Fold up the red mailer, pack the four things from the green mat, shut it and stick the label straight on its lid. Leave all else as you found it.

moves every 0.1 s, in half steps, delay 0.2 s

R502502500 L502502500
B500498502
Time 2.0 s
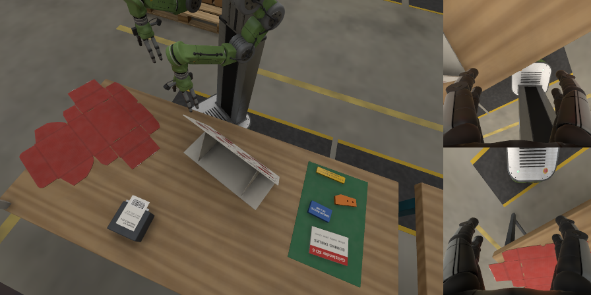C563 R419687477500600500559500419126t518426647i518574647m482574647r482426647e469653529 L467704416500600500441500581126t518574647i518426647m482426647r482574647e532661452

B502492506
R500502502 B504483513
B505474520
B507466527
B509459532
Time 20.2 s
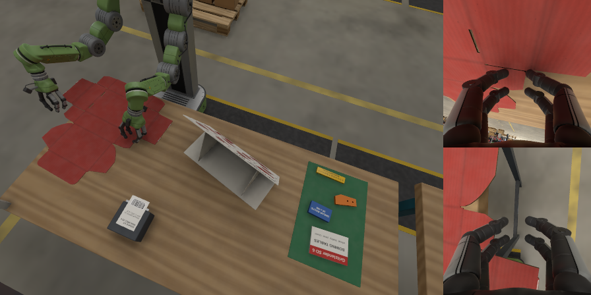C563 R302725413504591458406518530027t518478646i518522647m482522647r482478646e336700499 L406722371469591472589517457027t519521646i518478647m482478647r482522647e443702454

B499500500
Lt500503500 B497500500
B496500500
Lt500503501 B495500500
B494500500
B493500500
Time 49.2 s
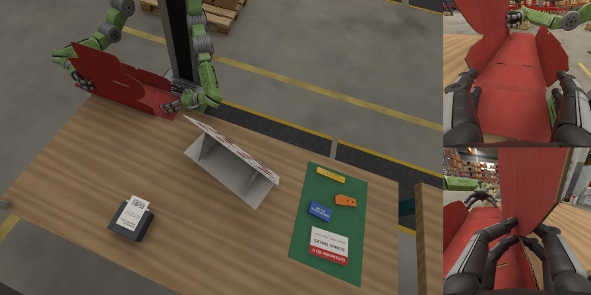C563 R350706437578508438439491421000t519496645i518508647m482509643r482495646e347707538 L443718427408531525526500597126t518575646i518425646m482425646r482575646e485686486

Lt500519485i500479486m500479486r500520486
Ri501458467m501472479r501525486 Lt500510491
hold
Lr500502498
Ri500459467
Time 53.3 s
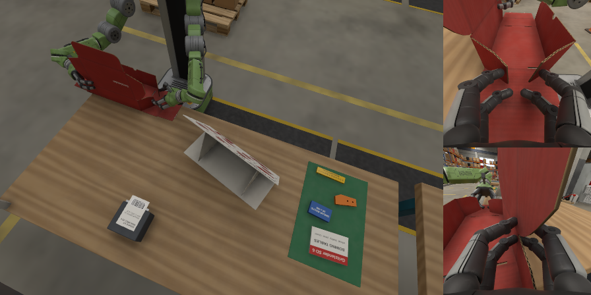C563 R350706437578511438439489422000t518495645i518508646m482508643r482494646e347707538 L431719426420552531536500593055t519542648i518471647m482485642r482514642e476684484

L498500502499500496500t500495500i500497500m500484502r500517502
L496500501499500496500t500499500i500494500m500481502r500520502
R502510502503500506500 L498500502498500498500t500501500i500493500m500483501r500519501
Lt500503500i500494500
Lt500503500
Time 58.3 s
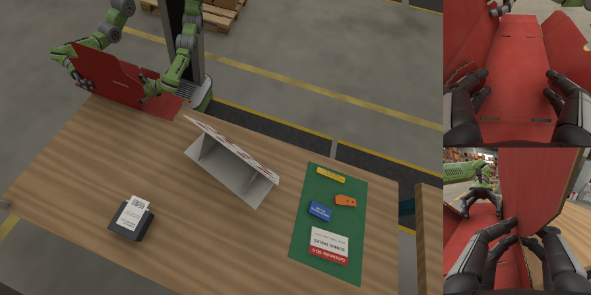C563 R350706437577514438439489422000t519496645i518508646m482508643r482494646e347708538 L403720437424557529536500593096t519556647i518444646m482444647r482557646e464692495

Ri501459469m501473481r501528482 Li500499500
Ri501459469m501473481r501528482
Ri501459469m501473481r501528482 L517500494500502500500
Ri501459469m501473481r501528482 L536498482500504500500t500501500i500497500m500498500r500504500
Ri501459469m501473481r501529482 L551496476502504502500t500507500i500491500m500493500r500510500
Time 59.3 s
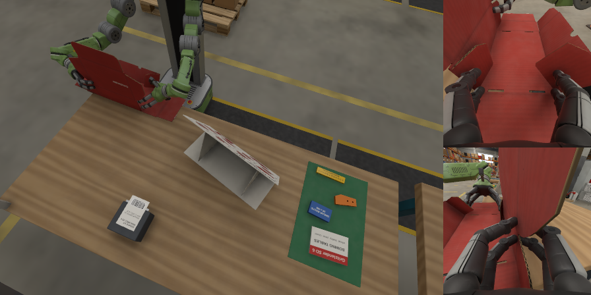C563 R350706437577514438439489422000t519496645i518508646m482508643r482494646e347708538 L417719431423555532538500592126t519570647i518427647m482429647r482574646e469688489

Ri501459469m501474481r501529481 L533512512510488531500t500519486i500483486m500481488r500518488e530526516
Ri501459469m501474481r501529481 L530514522515484540500t500516486i500490491m500481487r500518487e531538530
Ri501459469m501474481r501529481 L520512519512486532500t500510491i500498498r500513491
Ri501459469m501474481r501529481 L509506509506494517500
Ri501459469m501474481r501529481
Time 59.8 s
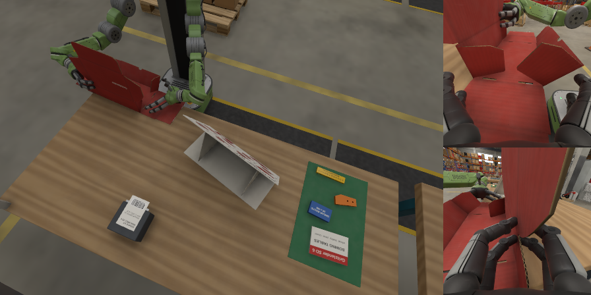C563 R350706437577514438439489422000t519496645i518508646m482508643r482494646e348707538 L426720432409531528529500596126t519598630i518398629m482402632r482598632e476691490

Ri501459469m501474481r501529481
Ri501459469m501474481r501529481
Ri501459469m501474482r501529481
Ri501459469m501474482r501529481
Ri501459469m501474482r501529481
Ri501459469m501474482r501529481
Ri501459469m501474482r501529481
Ri501459469m501474482r501529481 L500502502
Ri501459469m501474482r501529481 L495508509501502504500
Ri501459469m501474482r501529481 L488514519503504512500
Ri501459469m501474482r501529481 L479512522504504513500
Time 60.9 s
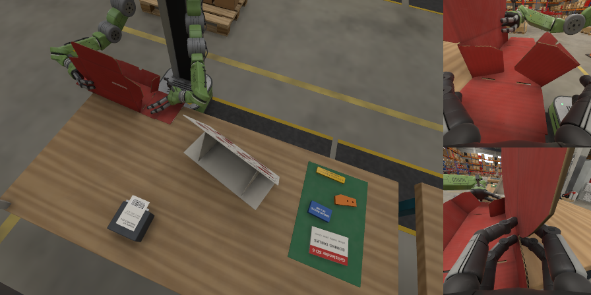C563 R350706437577514438439489422000t519496645i518508646m482508643r482494646e347707538 L426720433408527527528500596126t519601627i518398629m482399630r482602629e477693492

Ri501459469m501474482r501529481 L475506519
Ri501459469m501474482r501529481 L472502515
Ri501459469m501474482r502529481 L472502515
Ri501459469m501474482r502529481 L475500503
Ri501459469m501474482r502529481 L483502488
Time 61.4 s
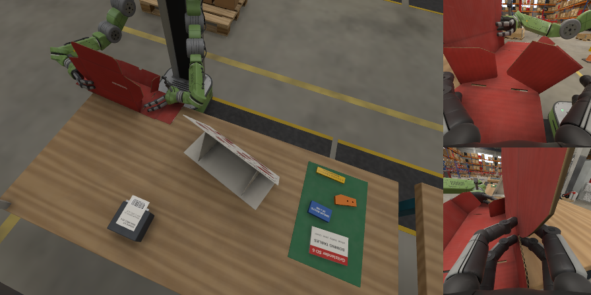C563 R350706437577514438439489422000t519496645i518508646m482508643r482494646e347707538 L421721437407521530530500595126t519601627i518398629m482399630r482602629e475696494

Ri501459469m501474482r502529481 L489502478
Ri501459469m501474482r502529480 L491502477
Ri501459469m501474482r502529480 L489502476
Ri501459469m501474482r502529480 L489502476
Ri501459469m501474482r502529481 L489500476
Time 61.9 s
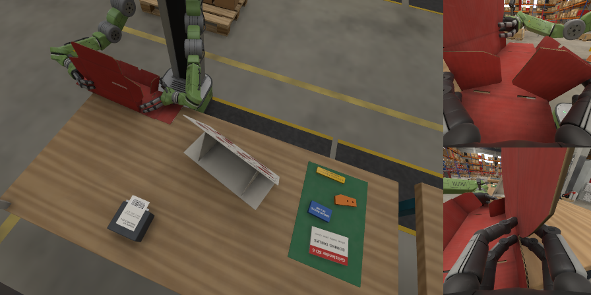C563 R350706437577514438439489422000t519496645i518508646m482508643r482494646e347707538 L417721434407521530531500595126t519601627i518398629m482399630r482602629e473695491

Ri501459469m501474482r502529481 L489500478t499500500
Ri501459469m501474482r502529481 L490502487498504500500
Ri501459469m501474482r502529481 L488504497498512500500
Ri501459469m501474482r502529481e502498498 L487502504500516500500e488484468
Ri501459469m501474482r502529480 L487502506500516498500i500501501m500501501r500499501e487486472
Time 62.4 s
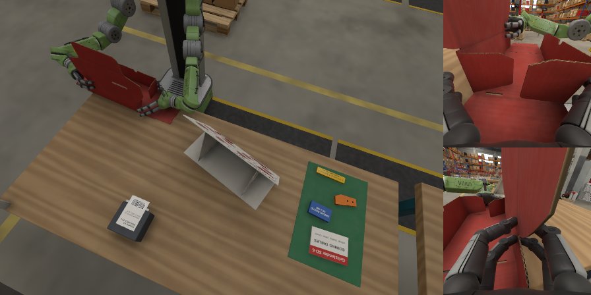C563 R350706437577514438439489422000t519496645i518508646m482508643r482494646e348708538 L414721429407520531532500595126t518601627i518398629m482399630r482602629e472692485

Ri501459469m502475482r502529480 L493502505500510500500i500508505m500508505r500492505
Ri501459469m502475482r502529480 L500500502i500513508m500513508r500487508
Ri501459469m502475482r502529480 L504500500t501500500i500513508r500487508
Ri501459470m502475483r502529481e500498498 L504500500500500500500t501494504i500504503m500504503r500496503e502502496
Ri501459470m502475483r502529481 L506500501t500486509i500517510m500517510r500482511e502502496
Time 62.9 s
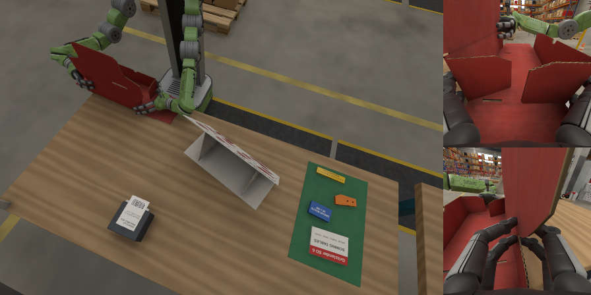C563 R350706437577514438439489422000t519496645i518508646m482508643r482494646e348708538 L412721430411520541542500591126t518601627i518404633m482405634r482597632e470688479

Ri501459469m502475482r502530480e500498498 L506500499500500502500t500478513i500532515m500533514r500467516e503500494
Ri501459469m502475482r502530480 Li500534515m500534514r500466515
Ri501459469m502475482r502529480 L504502500t500486507m500533512r500465515
Ri501459469m502475482r502529480 Lm500532512
Ri501459469m502475482r502530480 L502502502
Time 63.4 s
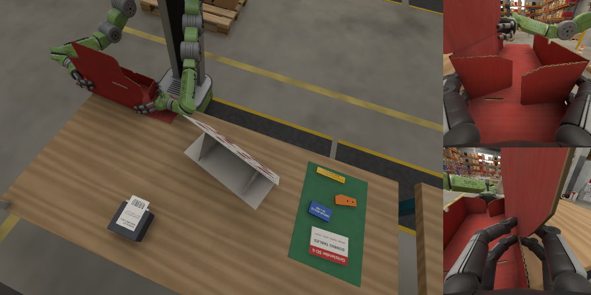C563 R350706437577514438439489422000t519496645i518508646m482508643r482494646e347708538 L412721430411519541542500591126t519593633i518410637m482411637r482594635e470689478

R502510502500500502500i501459469m502475482r502530480 Lr500464515
R502508502499500496500i501459469m502475482r502530480 Lt500487507
R502506502499498496500i501459469m502475482r502529480 L505502509500498500500
R505506505500496500500t499516492i501459469m502475483r502529481 L508502517500496500500
R509506507502494502500i501459469m502475483r502529481 L511502524500494500500
R509506507502494502500i501459469m502475483r502529481 L511502526500494502500
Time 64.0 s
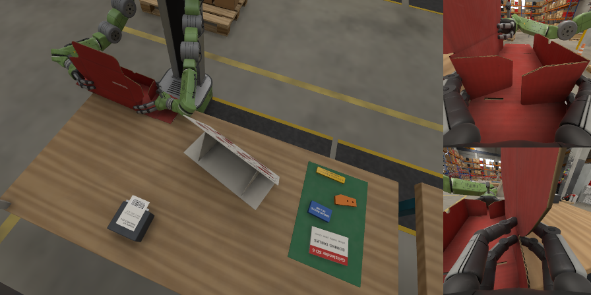C563 R350706437578510438439489421000t518495645i518507646m482508643r482494646e347708538 L413721430411520541541500591126t519593633i518410637m482411637r482594635e471690480

R505506505i501459469m502475483r502529481 L508502519500496502500t500488506m500532512r500462515
Ri501459469m502475483r502529481
Ri501459469m502475483r502529481
R500506502i501459469m502475483r502529481
Rt499515492i501462473m501477485r502527483
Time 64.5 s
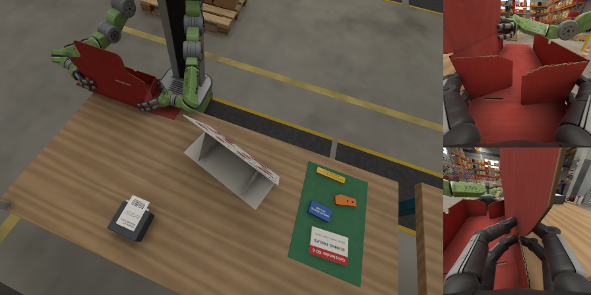C563 R352706438580510441442490419000t518495645i518507646m482508643r482494646e347707537 L415721434409519536537500593126t519593633i518410637m482411637r482594635e472695487

R500504502t500507497i501481490m501489494r501513494
R500502502t500499500i500499500m500500501r500500501 Lt500489506m500533512r500461516
Rt500499500i500501500m500501500r500499500
R500502502500500502500t500498500i500501500m500501500r500499500
Rt500498500i500501499m500501499r500498499 Lr500460516
Rt500496500i500503499m500503499r500497499
R492486501502502498500t500489500i500511499m500513501r500487499
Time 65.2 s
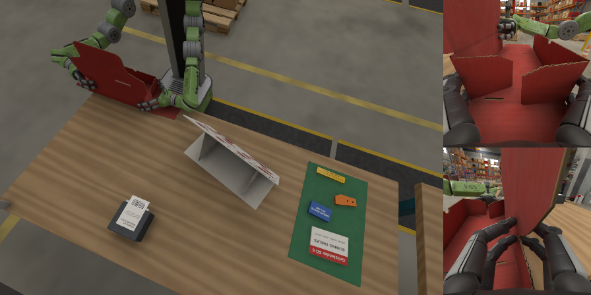C563 R352707438580511442442489419001t518493646i518510647m482510644r482492647e347707537 L415721434409519536537500593126t519593632i518410637m482411637r482594635e472695487

R476466501505506495500t500486501i500513500m500516503r500486500 Lt500490505r500458516
R466454502505508491500i500510500
R466456502505508491500m500506502
R474468499503506492500m500501501
R483480494502506496500m500498501
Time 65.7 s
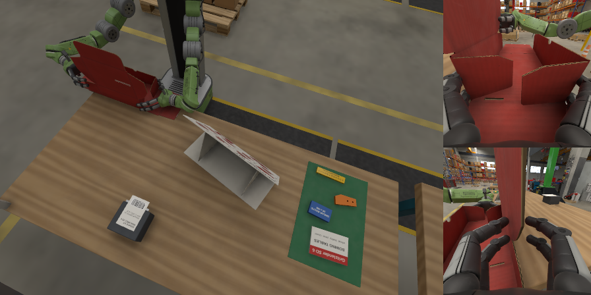C563 R347700438578509439439495421028t518478646i518522646m482525646r482478646e345705537 L414721434409519537537500593126t519593632i518411637m482411638r482594635e472694487

R485492488500506498500m500497500
R486496482500508500500r500501500 Lt500491505i500529512r500457516
R486500480500508500500
R487500478498508502500
R473500493498506500500r500505499
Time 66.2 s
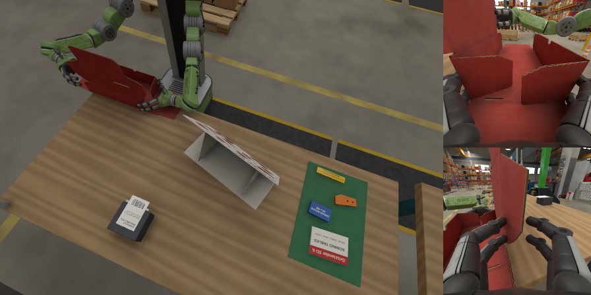C563 R342696435575508434434497425031t518476647i518523646m482523646r482474647e343703536 L414721434409519536536500593126t519593632i518410637m482411637r482594635e472695487

R456502515500504500500t500500499i500502500m500502500r500505499 Lm500534512r500456516
R442504531t500494499i500508500m500507500r500500499 Lt499492504
R439508541500498500500t500487499i500513500m500513500r500492499 Lr500457516
R444514546500496500500t500485499i500513500m500513500r500487499 Lr500458516
R454520545501494504500t500487499r500490500 Lt500492504
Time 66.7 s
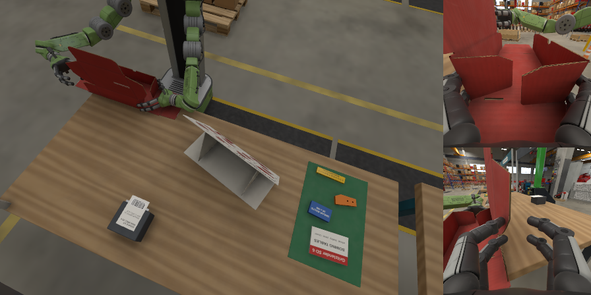C563 R332696437573508432432497427040t518471647i518527646m482527646r482474647e339701536 L415721434408519535536500593126t518593632i518410637m482411637r482594635e472695488

R476526547507488511500t500497500 Lm500533512r500457516
R502534553514480520500t500502501 Lt500492504
R527544558519472527500 Lr500456516
R541552563524468535500
R548554568525466539500t500501500 Lt500493504
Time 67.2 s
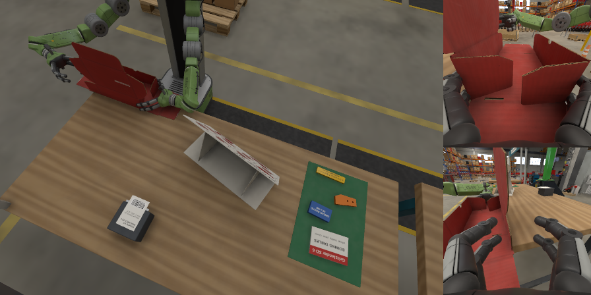C563 R325703450579519441441496420061t518461646i518538646m482538646r482463647e333698539 L414721434409519537537500593126t518593632i518411637m482412638r482594635e472694487

R550556569525464539500 Lr500455516
R536542549519474528500
R515522522510488513500 Li500528512
Lr500454517
hold
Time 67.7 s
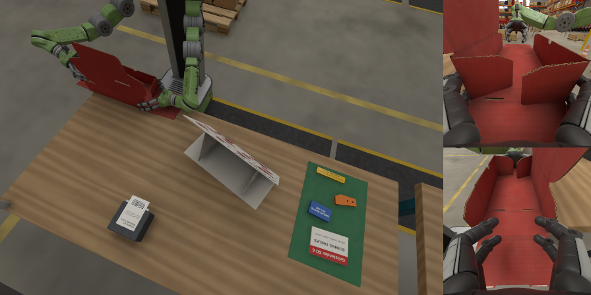C563 R335716465580551467463498407060t518462647i518538646m482538646r482463647e338698540 L414721434409519537537500593126t518593632i518411637m482412638r482594635e472694487

hold
Rt500494501i500506501m500506501r500494501 Lr500453517
Rt500475500i500525500m500525500r500475500 Li500527511
Rt500454492i500547493m500547493r500457494
Rt500450483i500552485m500551485r500446483 Lt500494503
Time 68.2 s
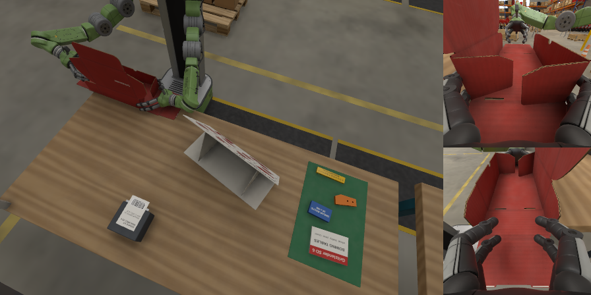C563 R335716465580551469464499407066t518459647i518541647m482541647r482460647e338697540 L414721434409519537537500593126t518594632i518411637m482412638r482594635e472694487

Rt500462481i500542481m500542481r500458482 Lr500452517
Rr500474486
Rt500488492r500489493 Lr500451517
Ri500504497 Li500526511
Rt500498497
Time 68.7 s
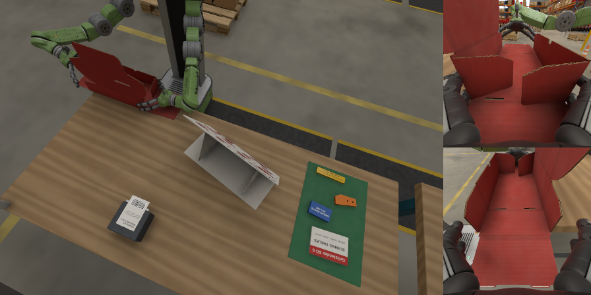C563 R335716465580551469464499407126t518404632i518599631m482599631r482399630e338697540 L414721434409519537537500593126t518594631i518411637m482412638r482594635e472694487

Lr500450517e500488498
R514508500498500498500
R532520498497502496500
R543526495497502492500 Lr500449517
R541518491497500492500t500502502i500499501m500499501r500501501
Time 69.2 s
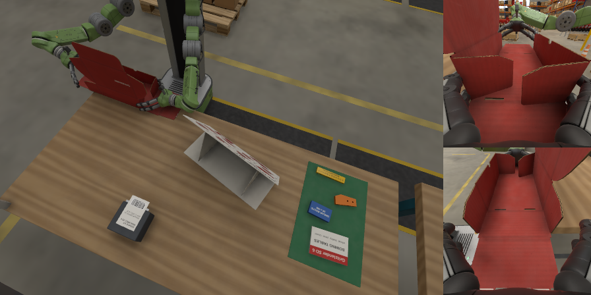C563 R337717465581550468464499407126t518400627i518601629m482600630r482398629e339697540 L414721434409519537538500593126t519594631i518411637m482412638r482594635e472693487

R529508493497500494500t500507506i500492504m500492504r500508504
R512504499499500496500t500512510i500487508m500487508r500513508 Li500525511
R500500504t500512509i500487508m500487508 Lr500448517
R498498504t500499499i500504498m500488508r500511507
Rm500488508r500510507
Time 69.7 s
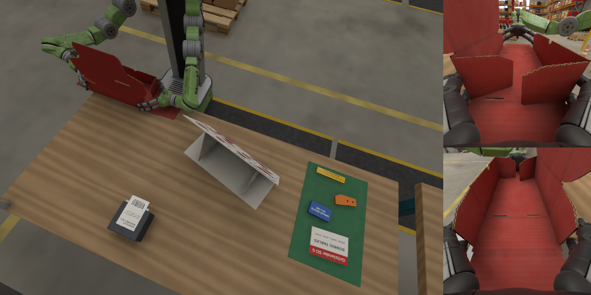C563 R344720463583545467463499407126t518408634i518593634m482591635r482407635e343703541 L414721434409520537538500593126t519594631i518411637m482412638r482594635e472693487

R502500502501500504500m500489507r500513508 Lr500447517
Rt500502501i500498500m500499500r500503501
R504500500501500504500t500513508i500483510m500486505r500516506
R504500499501500504500t500522511i500469515m500470507r500530508
R504498499501500504500t500524510i500463514m500461507r500539508
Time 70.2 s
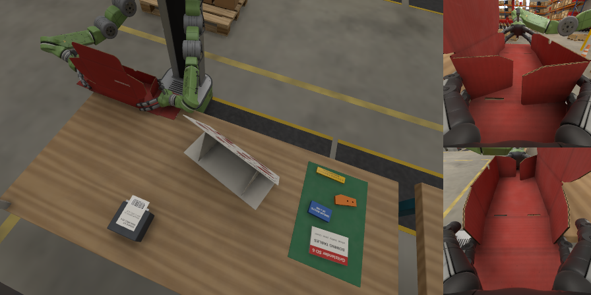C563 R344720464582547467463499407126t518407633i518595633m482580643r482419642e343703541 L414721434409520537538500593126t519594631i518411637m482412638r482594635e472693487

R504498500501500504500t500518506i500469509m500467504r500532505
R504500500501500504500t500526509i500463506m500464502r500536503
R504500500501500504500t500521507i500475504m500477499r500524500 Li500524511
R504500500501500504500t500514505i500486503m500490498r500512498
R502500500501500504500t500513498i500484495m500491492r500512492
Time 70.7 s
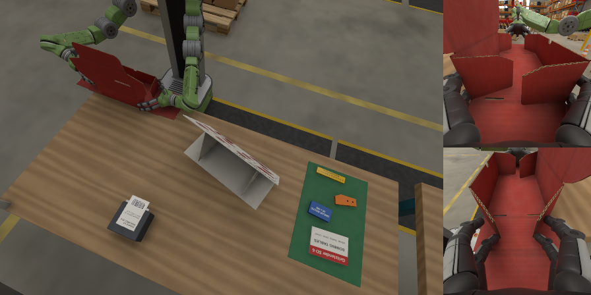C563 R344719463580550468463499407091t518442649i518549650m482535651r482462651e344702541 L414721434409520537538500593126t519594631i518411637m482412638r482594635e472693487

R502500500501500504500t500510496i500495496m500501496r500501495
R504500500501500504500t500506496i500503496m500507498r500494498
R504500500501500504500t500509497i500501498m500502500r500498500
R504498500501500504500t500510498i500496498m500496499r500504499
R502498500501500504500t500508499
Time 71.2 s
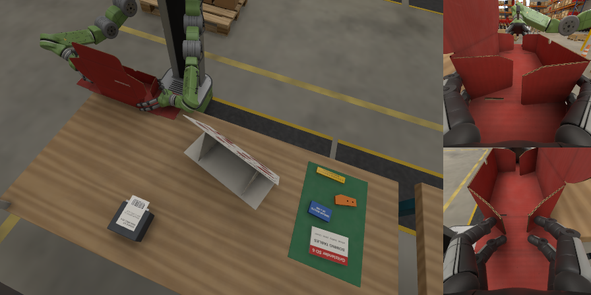C563 R345719463578554469463500407065t518458647i518539648m482529646r482471646e345702541 L415721434409520537537500593126t519594632i518411637m482412638r482594635e472693487

R502500498501500504500t500507499i500492499m500493499r500506499
R504500499501500504500t500506500i500492500m500495500r500505500
Rt500505500i500495500m500498501r500502501
R504500500500500504500t500503500i500498500m500501501r500500501
R512500497t500503500i500498500m500500501r500500501
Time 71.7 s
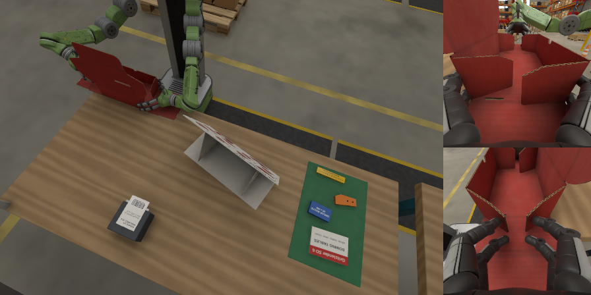C563 R345719463576557469463500407049t518468646i518533646m482521644r482478645e345702540 L415721434409519537537500593126t519594632i518411637m482412638r482594635e472693487

R527500491i500499500m500500501
R536502488t500501500m500500501r500499500 Lr500446517
R538504489t500488501i500510501m500520501r500481501
R536504488
R538504487i500510501
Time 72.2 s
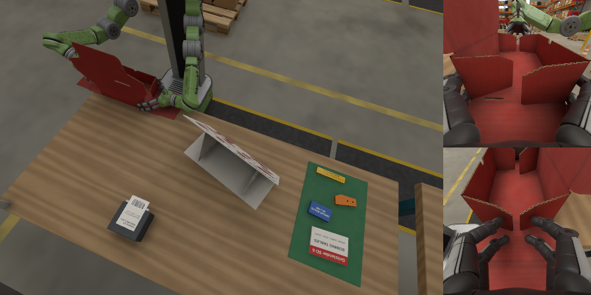C563 R350719461575558469463499407044t518471646i518531646m482522646r482477646e347703540 L415721434409520537537500593126t519594632i518410637m482412638r482594635e472693487

R542504485t500494500i500510501m500509500r500491500 Li500524511
R546504486502498500500t500492500i500513501m500509500r500491500
R548504484t501490500i500514501m500511500r500489500
R548504484t501490500i500513501m500510500r500491500
R542504485t501492500i500510500
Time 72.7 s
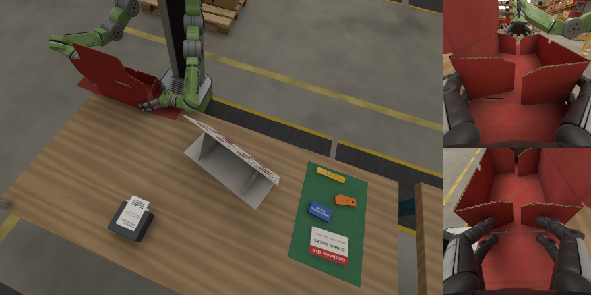C563 R359719457575558469463499407070t518456647i518542646m482544647r482456647e351705539 L416721434409519536537500593126t519593631i518410637m482411637r482594635e473693487

R540504487t500494499i500507499
R538502489i500506499
R538502489
R527502491
R513502496
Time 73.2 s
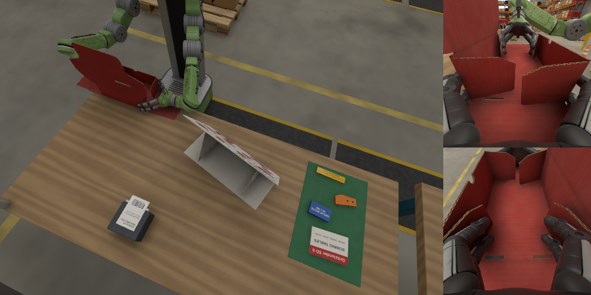C563 R370720453575559470463500407092t519446646i518554646m482552647r482449647e356706538 L415721434409520537537500593126t519593631i518410637m482412638r482594635e472693487

Ri500501500 Lm500534512
Rt500500501i500500501
Ri500499500
Rt500501500
Rt500502500i500498500m500498500r500501500
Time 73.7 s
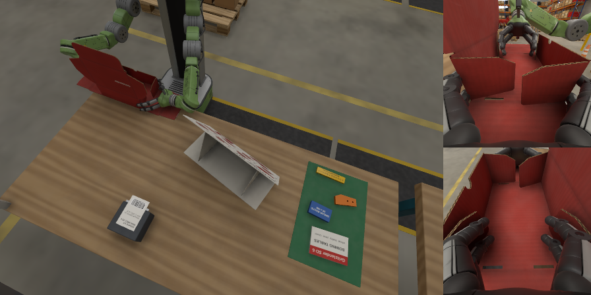C563 R372720452575558470463500407093t518446647i518555647m482552647r482449647e358706537 L415721434409520537537500593126t519593631i518410637m482412638r482594635e472693487

R498502504t500507500i500492501m500492500r500507500
Rt500508500i500490501m500489500r500510500
Rt500505500i500492500m500492500r500507500 Li500523510
Rt500501500i500497500m500499500r500501500
Rt500497500i500502500m500504500r500497500
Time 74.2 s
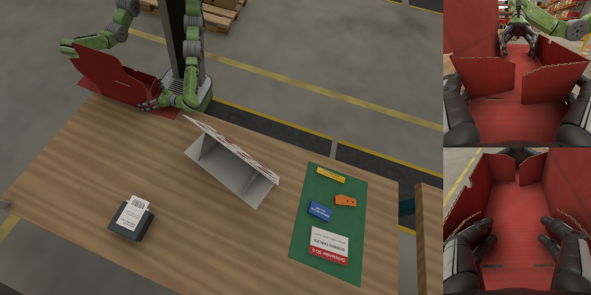C563 R372720452575558470463499407076t518454647i518546647m482544647r482456647e358706537 L415721434409520537537500593126t519593631i518410637m482412638r482594635e472693487

Rt500496500i500504500m500505500r500495500
Rt500496500i500505500m500505500r500495500
hold
Rt500497500i500504500m500503500r500497500
hold
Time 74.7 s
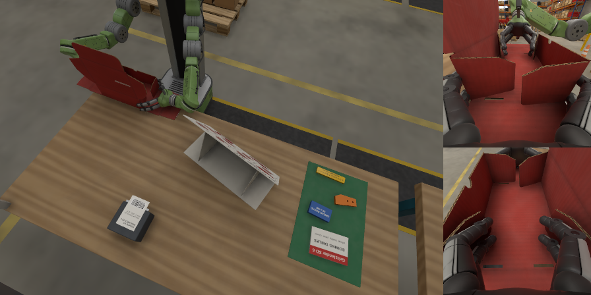C563 R372720452575558470463500407079t518452647i518547647m482548647r482452647e358706537 L415721434409520537537500593126t519593631i518410637m482412638r482594635e472693487

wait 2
Rm500501500
Ri500503500
hold
Rr500499500
Ri500502499
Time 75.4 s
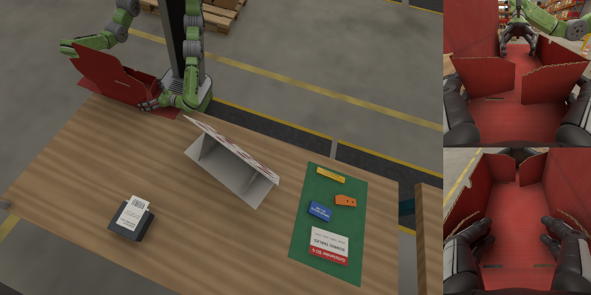C563 R372720452575558470463500407083t518450647i518549648m482550647r482450647e358706537 L415721434409520537537500593126t519593631i518410637m482412638r482594635e472693487

R494500503
R474498511
R457496519 L500504504
R447496522 Li500522510
R447494522t500508500i500491500m500489500r500511500
R445492523t500518498i500478498m500476497r500525497
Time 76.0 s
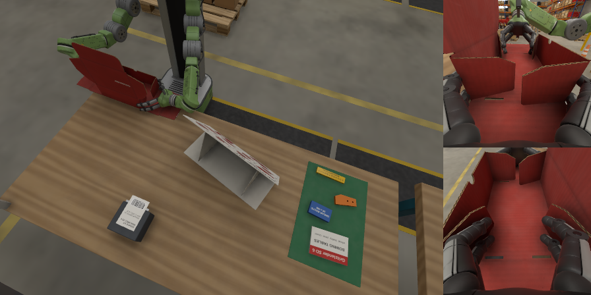C563 R367719454575558470463499407084t518450647i518550647m482551647r482449647e356706538 L415721434409519537537500593126t519593631i518410637m482412638r482594635e472693487

R438488527500506500500t500527496i500465494m500463493r500538493
R425478535500516500500t500528494i500462490m500462489r500539489
R416474544502526498500t500495502i500507502m500508502r500491502
R418476548509534489500t500486503m500521505r500478505
R439484537512530485500
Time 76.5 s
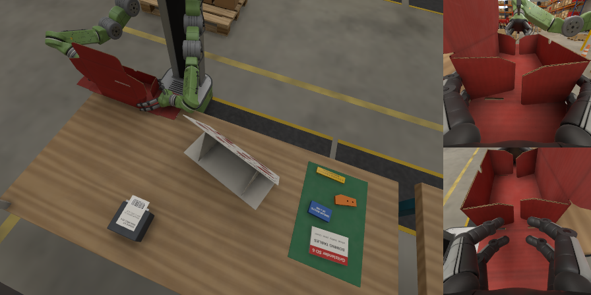C563 R351716460574558466458499409026t518476643i518519642m482517642r482484642e349703541 L415721434409520537538500593126t519593631i518410637m482412638r482594635e472693487

R473494519i500510501r500489501
R496500503502504498500
hold
hold
hold
